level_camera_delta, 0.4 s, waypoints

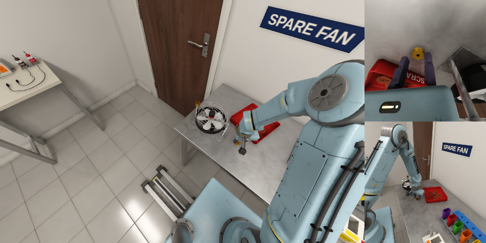R 284 626 299, -1 100 0, -100 -1 4, 35. Camera 660, 0 83 56, 100 0 0

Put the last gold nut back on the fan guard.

R503518500
